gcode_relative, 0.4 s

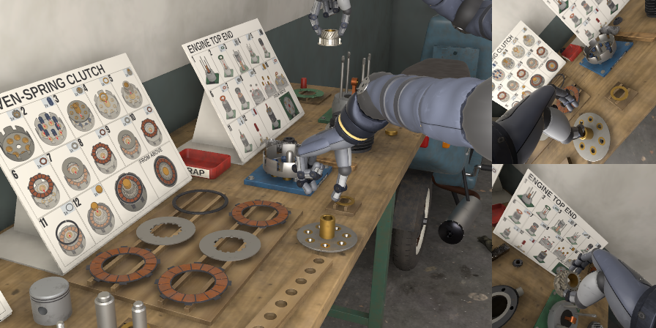R 585 -331 264, 0 0 -100, 100 -1 0, 38, tips 14 20 124, 24 72 125, 6 73 125, -10 43 56, -22 42 51. L 450 231 83, 1 0 -100, -94 34 -1, 37, tips 15 -21 124, 24 -73 125, 6 -73 125, -10 -40 65, -21 -39 59. Base. Camera 221 1205 532, 33 -87 -37, -93 -36 0

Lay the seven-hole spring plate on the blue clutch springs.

T1 G91 G1 X0.0 Y0.0 Z0.0 A0.0 B0.0 C0.0 S23.6
T2 G91 G1 X-14.1 Y20.9 Z-3.1 A0.2 B0.1 C-3.0 S36.9
T2 M100 (thumb) 0.1 1.5 -0.5
T2 M100 (index) 0.0 0.3 0.0
